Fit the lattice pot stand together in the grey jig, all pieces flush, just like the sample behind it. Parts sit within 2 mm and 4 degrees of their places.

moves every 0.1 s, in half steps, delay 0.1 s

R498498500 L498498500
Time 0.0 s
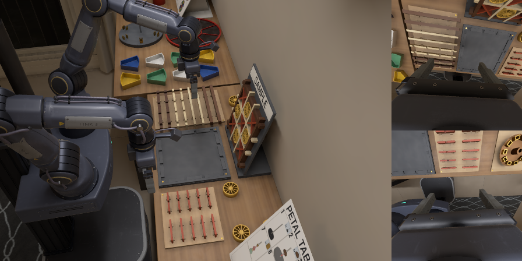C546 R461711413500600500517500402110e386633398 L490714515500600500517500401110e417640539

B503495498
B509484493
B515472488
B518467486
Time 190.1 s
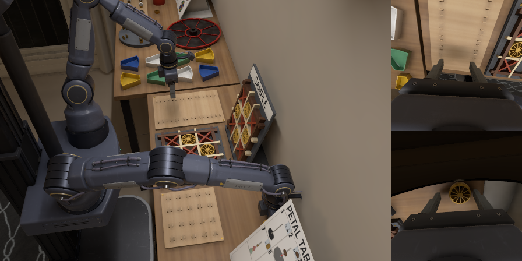C546 R551764402500600500513500401080e477681397 L469742543500600500517500402064e406636546

R498498500500500500460
R498498500500500500460
R498498500500500500490
R498494500500500500490
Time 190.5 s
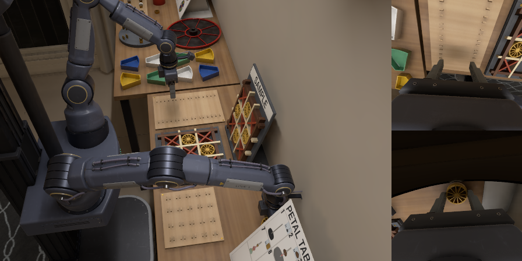C546 R551764402500600500513500401053e477681397 L469742543500600500517500402064e406636546

R498476500500500500490
R496456502
R483444515
R467446531
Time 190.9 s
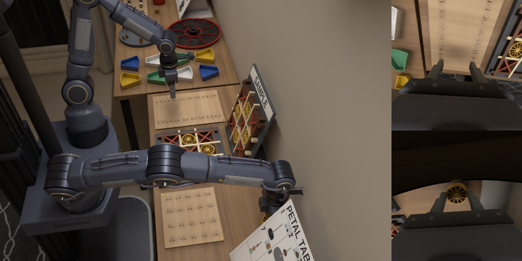C546 R551758403500600500513500401053e476679397 L469742543500600500517500402064e406636546

R446464549
R429484564
R420494573
R420496573
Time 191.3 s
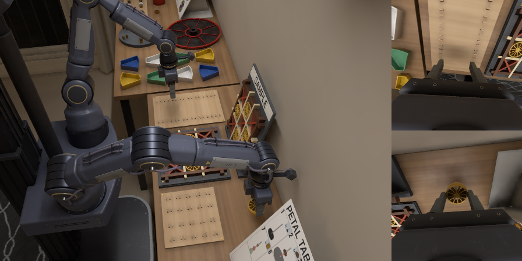C546 R539752414500600500513500401053e468665398 L469742543500600500517500402064e406636546

R420498575
R420496573
R422496571
R420496573
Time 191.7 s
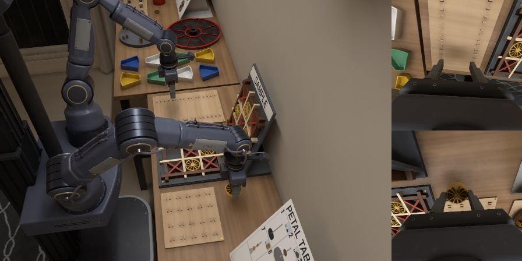C546 R522752430500600500512500401053e460654402 L469742543500600500517500402064e406636546

R420496573
R422496573500498500500
R424498573e480480522
R424496573
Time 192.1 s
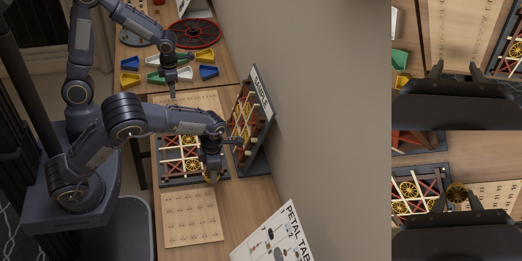C546 R505751446501600500513500401053e453647408 L469742543500600500517500402064e406636546

R422496571
R422496571
R422498571
R422498573
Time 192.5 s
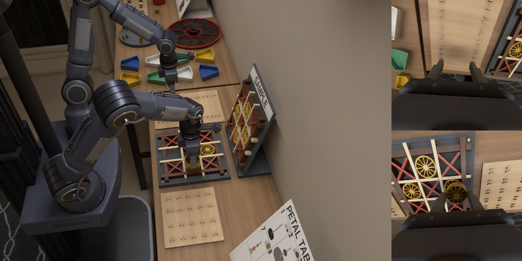C546 R488751461500600500513500401053e449643414 L469742543500600500517500402064e406636546

R426502569
R437508558
R459520536
R479530516
